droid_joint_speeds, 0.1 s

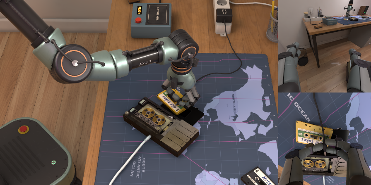R joints 9 44 68 43 -83 62, 434 -560 39, 0 0 -100, 23 -97 0, 5, tips 0 -12 129, 12 9 131, -12 11 131. L joints 28 32 23 102 -94 -37, 503 355 78, 33 -90 -28, -94 -33 -4, 126, tips 0 75 145, 12 -74 147, -12 -74 147. Torso joints 757. Camera -249 -1206 1137, 42 52 -75, 75 -66 -4

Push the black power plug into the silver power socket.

[0.00, 0.00, 0.00, 0.00, 0.00, 0.00, 1.00, 0.000, 0.000, 0.000, 0.000, 0.000, 0.000, 0.000, 0.000, 0.000, 0.01, 0.00, -0.01, 0.00, 0.00, 0.00, 0.00, 0.000, 0.000, 0.000, 0.000, 0.000, 0.000, 0.000, 0.000, 0.000, 0.000]
